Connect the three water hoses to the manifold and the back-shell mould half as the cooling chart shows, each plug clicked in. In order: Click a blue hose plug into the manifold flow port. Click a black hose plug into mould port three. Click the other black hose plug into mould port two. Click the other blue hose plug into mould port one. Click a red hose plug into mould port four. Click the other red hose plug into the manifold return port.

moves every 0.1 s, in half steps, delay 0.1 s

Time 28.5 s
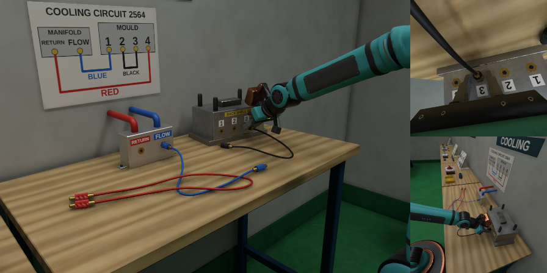C517 R539588555457563564417500445034

R502494497
R506474484
R502456465500496500500
R475462436500484500500
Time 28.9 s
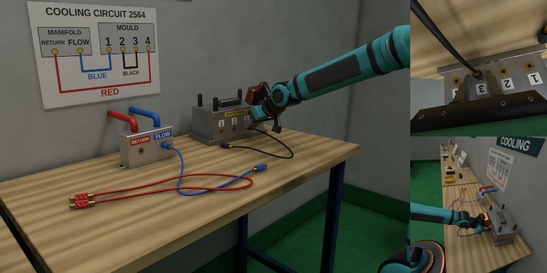C517 R539587554457563564417500445034

R445482410498470499500
R419506396498460499500
R413512391498458499500
R421514403499462501500
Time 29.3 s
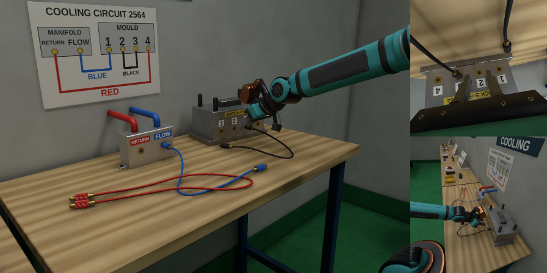C517 R529584539447564556427500431034

R435510421499470501500
R461506449499480501500
hold
hold
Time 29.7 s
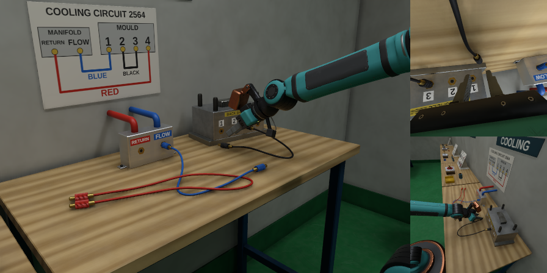C517 R519586526439564546440500420034

hold
hold
R492516506500494500500
R486534511500486500500
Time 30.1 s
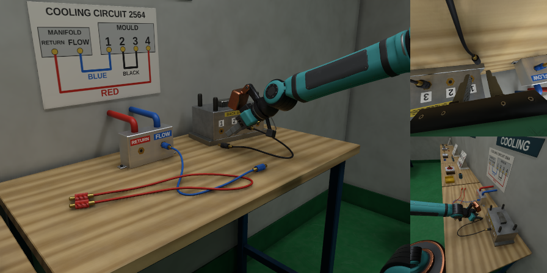C517 R519586526438564545441499420034

R479550515500484500500
R482550513500486500500
R485546510
R490538506
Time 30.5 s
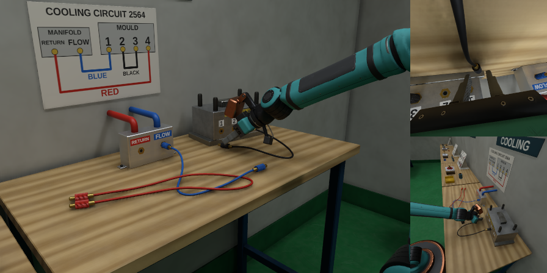C517 R515595528435564540448500415034

R493524504
hold
hold
R502498499500500500466
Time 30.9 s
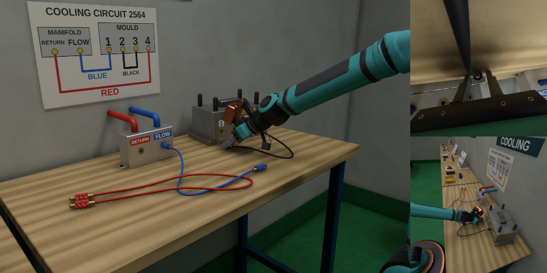C517 R514599529434564540448500414034

hold
hold
hold
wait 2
R507488503500506500500
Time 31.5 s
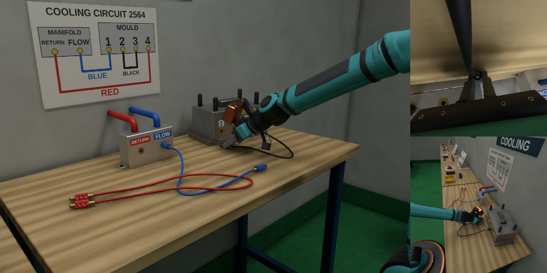C517 R514599529434564539448500414017

R513476511500514500500
R525464518502524499500
R536460522502532499500
R544462528502536499500
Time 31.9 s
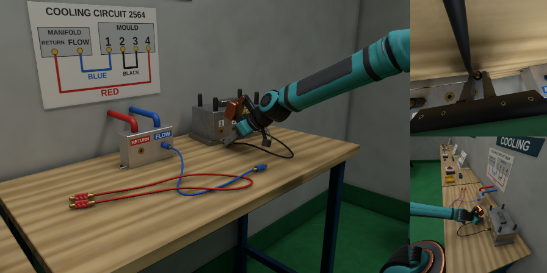C517 R517595531439565545440500420017

R551468529500538500500
R555474532500538500500
R556480532501538501500
R541486532503530500500
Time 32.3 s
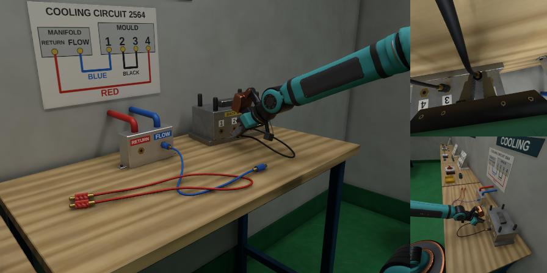C517 R525590537450565558424500435017

R525490530503520500500
R509494522
R505496511500504500500
hold
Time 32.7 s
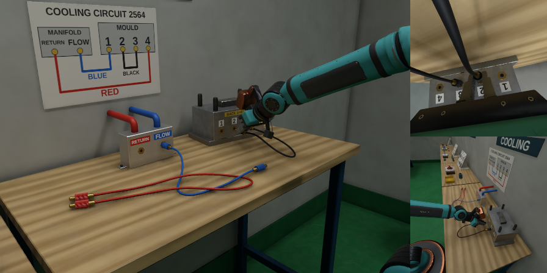C517 R529589542457564564417501444017

hold
hold
R497498505
R493496510
R490498515
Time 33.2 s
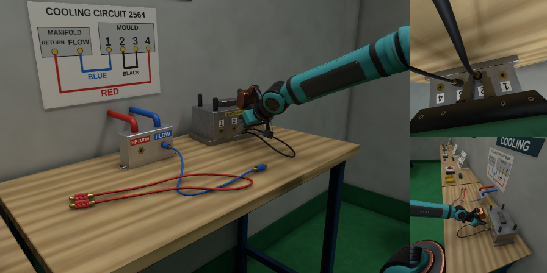C517 R529589542457564564417500444017

R489496517
R487496520
R484496523
R482498527
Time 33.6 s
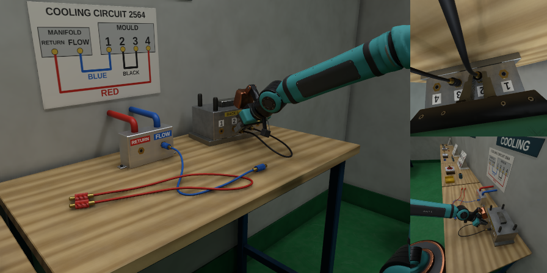C517 R527589545458564564417500444017

R481498528
R483498525
R488498518502500504500
R496496507
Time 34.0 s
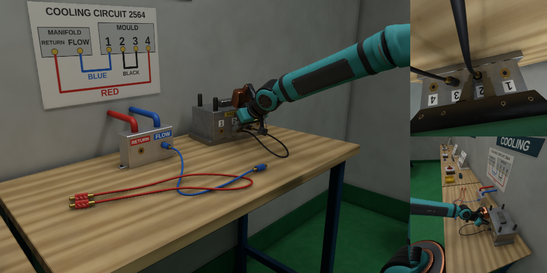C517 R526589547459566563417501445017

R503496495
R504496493
hold
R503496495
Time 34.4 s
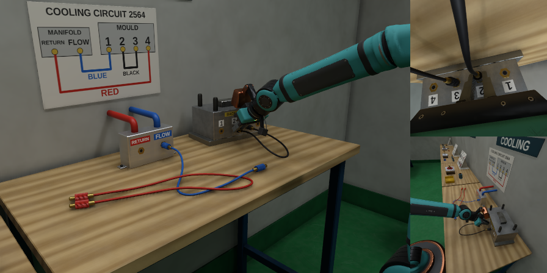C517 R526589547458565563417500445017

hold
hold
R503496495500500500517
hold
hold
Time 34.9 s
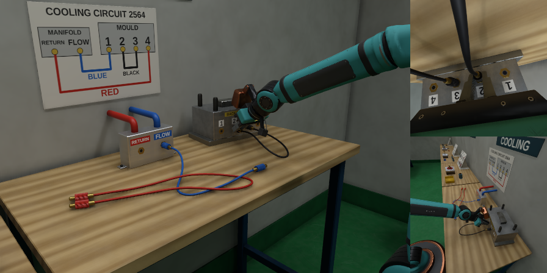C517 R526589547457564564417500445021

hold
R504486491
R510464478
R511454462500506500500
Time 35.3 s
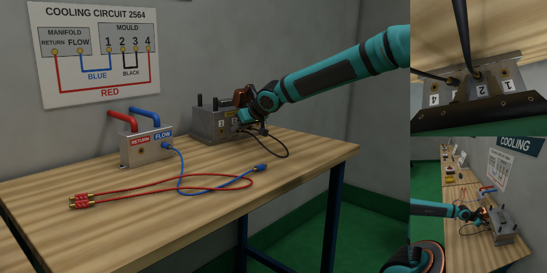C517 R526588546458564564417500445034

R510464449500518500500
R504480443500528500500
R501490433500536500500
R498492424500542500500
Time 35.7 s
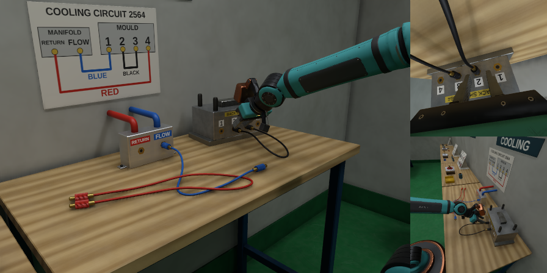C517 R528582539463565567412500452034

R499494415500544500500
R498494413500546500500
R499496411500546500500
R500496409500548500500
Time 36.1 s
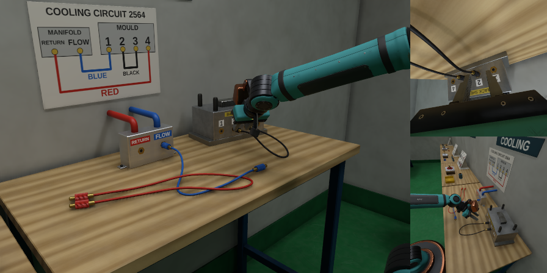C517 R527581525481564574403500476034

R498498408500546500500
R497498407500546500500
R497498408498546498500
R498498406498548498500
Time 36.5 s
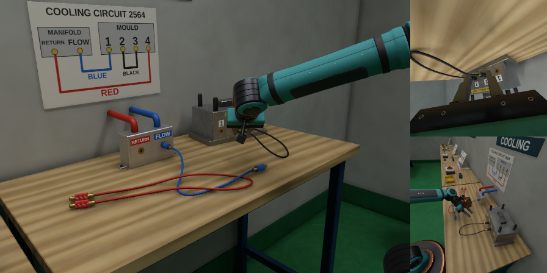C517 R527581509502564577400499504034

R498500406498548498500
R499500405498548500500
R500500405498546499500
R498500406496546499500
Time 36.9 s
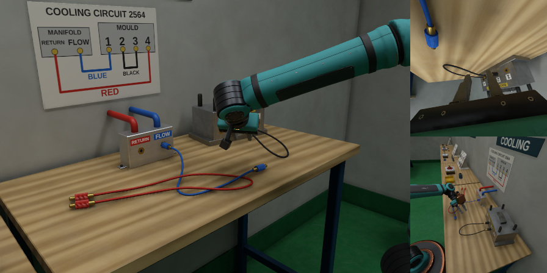C517 R526580492524563573405499532034

R497500404496546500500
R497500403497548499500
R498500413497542499500
R498500429497534499500
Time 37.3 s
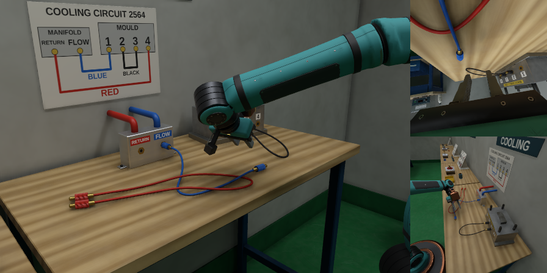C517 R526580476543564564417499556034

R500500454497522500500
hold
hold
R503498500497502500500
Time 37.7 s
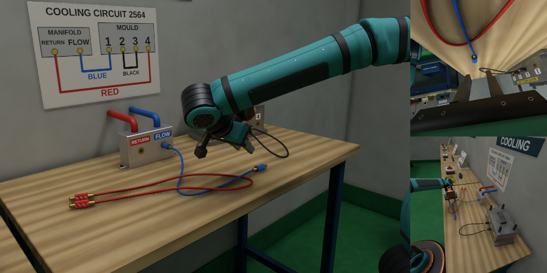C517 R525580466552564556427499569034

R503498500
hold
hold
hold
R503500500
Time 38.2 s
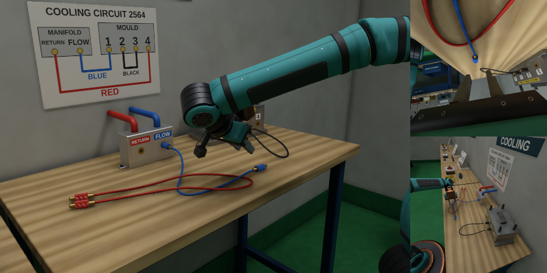C517 R525580466553565555428500569034

R504500502
hold
hold
hold
R513516510500506500500
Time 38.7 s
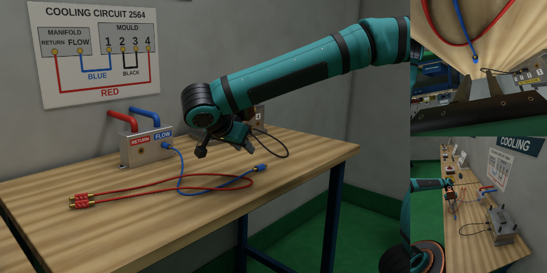C517 R525581466553565555428500569034

R526534522500514500500
R541556533500522500500
R547564538500524500500
R543562533501520499500
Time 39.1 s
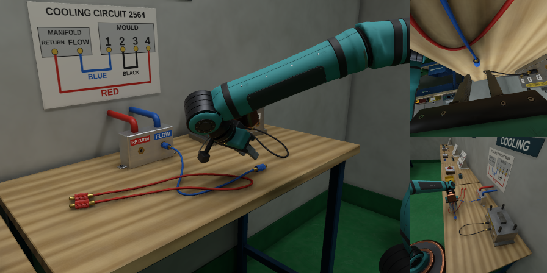C517 R530587470558565550434500575034

R535552527
R527540521
R524534518
R517520510
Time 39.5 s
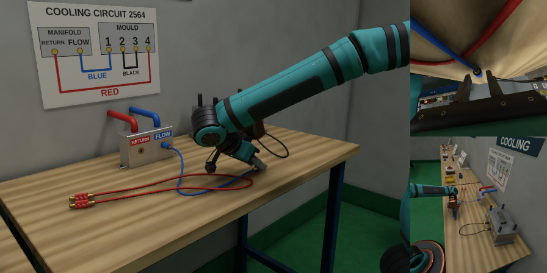C517 R536597475561564546440500580034

R509510504
hold
R500498500499500502466
hold
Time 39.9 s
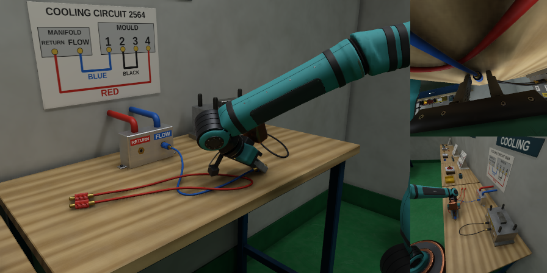C517 R537599476561564547439500580034

hold
R503498500
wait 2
R500486507500492500500
R496474515500482500500
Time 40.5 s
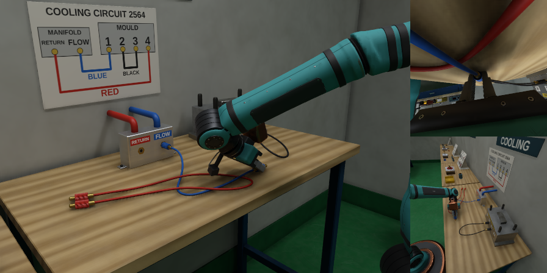C517 R537599476561564546439500580017

R493460525500468500500
R492454535502460501500
R489454542501456501500
R486458546501454501500
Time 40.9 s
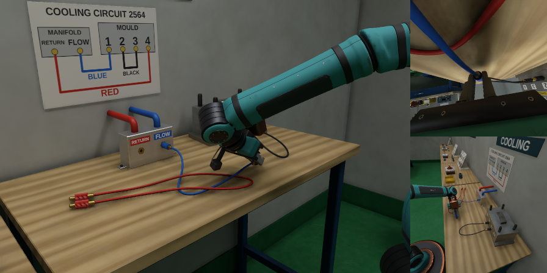C517 R536593480553565555428501569017

R486464551500454500500
R486470555500452500500
R486476556503452501500
R484482559503452501500
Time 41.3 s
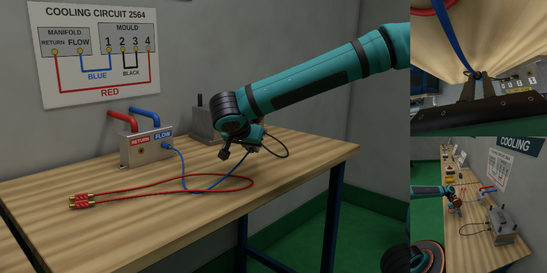C517 R533587489536565567412501547017

R484488564501454502500
R483494566501454502500
R484496567501454502500
R482498567500454502500
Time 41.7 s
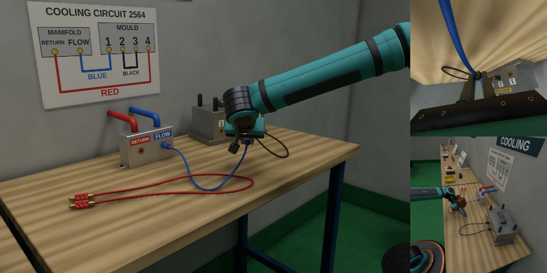C517 R530585500516565575402500521017

R481498569500454500500
R481500570502452500500
R482500572502452502500
R481502573502452502500
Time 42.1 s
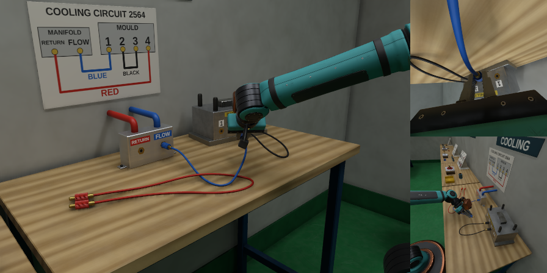C517 R527585512495565576400501493017

R480502568500454502500
R477506560500454502500
R477510550499456502500
R475512544499458502500
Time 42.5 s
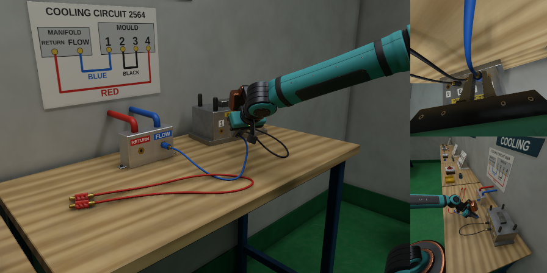C517 R523586524474565571406500465017

R477508540502468501500
R479504536502478501500
R487502522
hold
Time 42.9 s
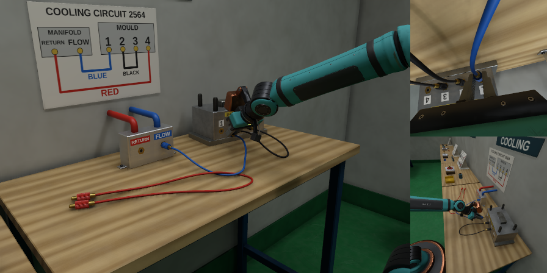C517 R519588532459565565416500446017

hold
hold
hold
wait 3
R494496506500498500500
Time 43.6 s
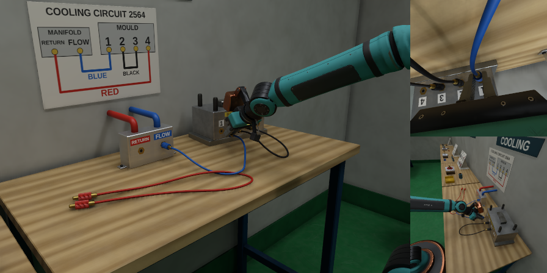C517 R518589533458564564417500445017

R490496512
R485498519
R487498520
R486496522
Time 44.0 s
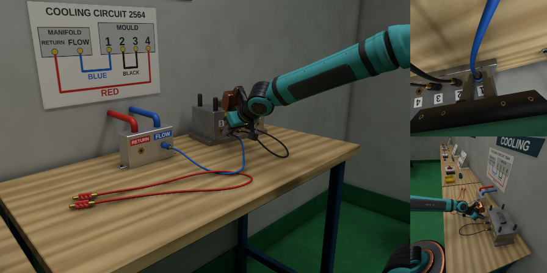C517 R516589535458565563417500444017

R484496523
R482496527
R480496530
R481496528
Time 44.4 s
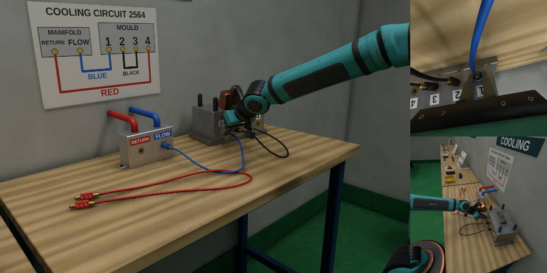C517 R514588538459566563417500445017

R483498522
R494496506
R502496494
R504496493
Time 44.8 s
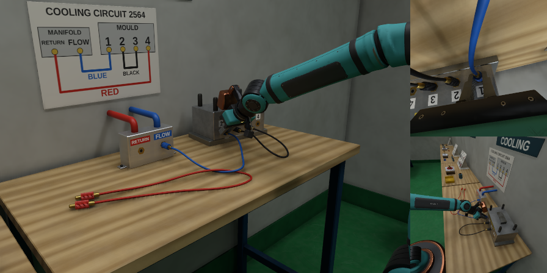C517 R513589539459566563417500445017

R504496493
hold
hold
R503496495502498501517
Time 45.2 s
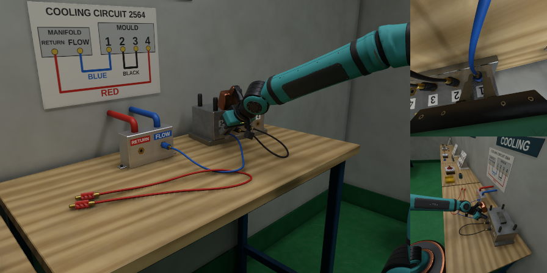C517 R513589539458565563417500444017

hold
hold
hold
R501486491
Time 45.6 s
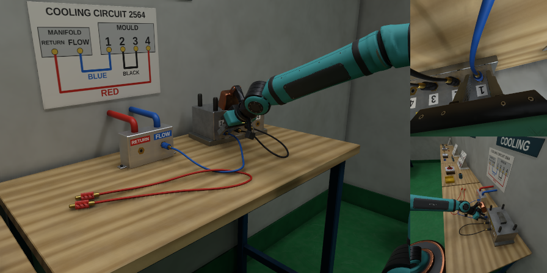C517 R514588538457564563417500444034

R506464480
R493452457500494500500
R465460430500480500500
R434476408500468500500
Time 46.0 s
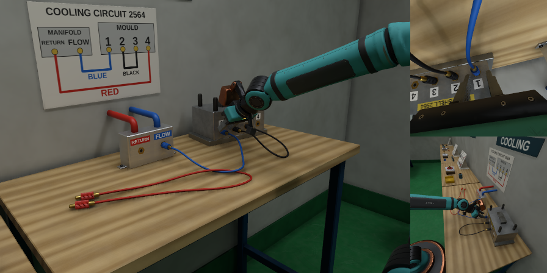C517 R513583534456564563418500442034

R419488398499460502500
R413492395499458502500
R411494393499458501500
R410496393500458500500
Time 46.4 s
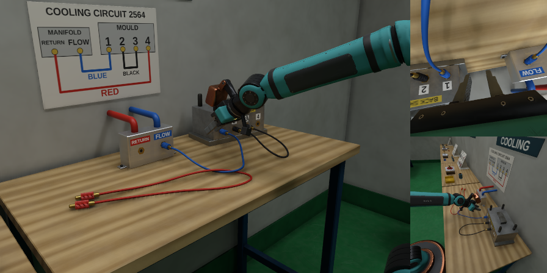C517 R499581516443565551434500425034

R410496392500458500500
R412496391498458501500
R413496390498458501500
R414496390498458501500
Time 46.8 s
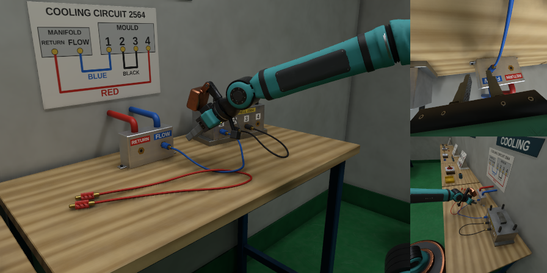C517 R484581498432565535454500411034

R412496391498458501500
R413496391498458501500
R413496390498458501500
R415496390501458502500
